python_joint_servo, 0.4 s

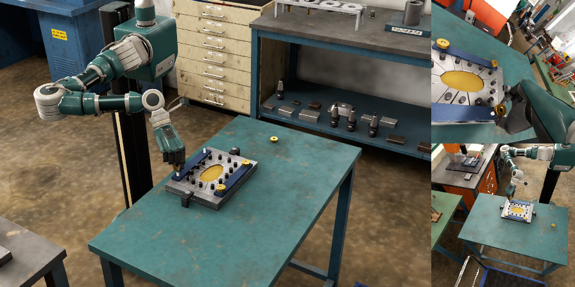R joints 117 100 -122 131 -131 74 -112, 407 -391 81, 0 -1 -100, 87 -49 0, 10, tips 15 30 124, 15 66 125, 6 45 62, -10 42 56, -22 42 51. Torso joints 652. Base. Camera 1163 -1477 993, -41 74 -53, 88 48 -3
arm.servo_j([2.049, 1.741, -2.132, 2.292, -2.286, 1.284, -1.962])
arm.gripper.move(0.010)
arm.move_thumb(0.015, 0.030, 0.124)
arm.move_index(0.015, 0.066, 0.125)
arm.move_middle(0.006, 0.045, 0.062)
arm.move_ring(-0.010, 0.042, 0.056)
arm.move_little(-0.022, 0.042, 0.051)
torso.move(0.652)
base.move(0.000, 0.000, 0.000)

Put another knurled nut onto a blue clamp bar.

arm.servo_j([2.037, 1.740, -2.142, 2.297, -2.305, 1.275, -1.942])
arm.gripper.move(0.000)
arm.move_thumb(0.016, 0.045, 0.120)
arm.move_index(0.017, 0.052, 0.121)
